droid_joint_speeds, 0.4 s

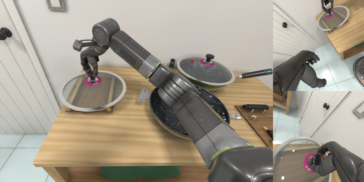R joints 87 24 -51 68 58 -80 12, 679 -145 125, 0 0 -100, 93 38 0, 35, tips 19 21 124, 21 72 126, 3 71 126, -10 42 62, -22 41 56. L joints 96 55 -52 114 90 -107 36, 422 240 201, -25 9 -96, -91 33 26, 67, tips 15 -6 124, 21 -88 126, 4 -87 125, -12 -88 122, -27 -87 110. Torso joints 205. Base. Head -30 33. Camera 138 -44 460, 65 -42 -64, -50 -87 7

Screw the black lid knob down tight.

[0.00, 0.00, 0.00, 0.00, 0.00, 0.00, 0.00, 0.61, 0.009, -0.035, 0.005, -0.004, 0.027, 0.003, -0.012, 0.018, 0.003, 0.000, 0.000, 0.000, 0.000, 0.000, 0.000, 0.00, 0.00, 0.00, 0.00, 0.00, 0.00, 0.00, 0.31, 0.000, 0.000, 0.000, 0.000, 0.000, 0.000, 0.000, 0.000, 0.000, 0.000, 0.000, 0.000, 0.000, 0.000, 0.000, 0.000, 0.000, 0.000, 0.000, 0.00, 0.00]
